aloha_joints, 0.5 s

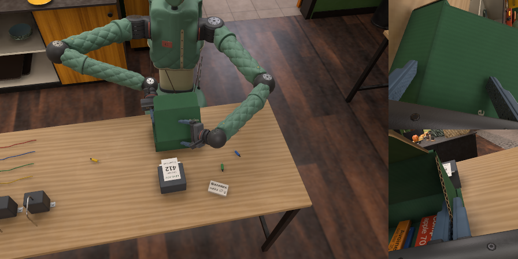R joints 110 43 -108 126 -162 67 98, 805 -71 123, 96 18 -21, 18 -98 -1, 2. L joints 92 33 -82 71 -30 88 -16, 868 69 121, -47 -75 -47, -60 -12 79, 100. Torso joints 432. Base. Camera 1783 81 1423, -58 3 -81, 0 100 4
[1.605, 0.570, -1.436, 1.243, -0.526, 1.537, -0.278, 0.91, 1.923, 0.748, -1.878, 2.191, -2.825, 1.173, 1.707, 0.02, 0.432, 0.000, 0.000, 0.000]

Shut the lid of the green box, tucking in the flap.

[1.604, 0.571, -1.437, 1.246, -0.529, 1.535, -0.280, 0.91, 1.926, 0.760, -1.875, 2.218, -2.831, 1.188, 1.715, 0.17, 0.433, 0.000, 0.000, 0.000]
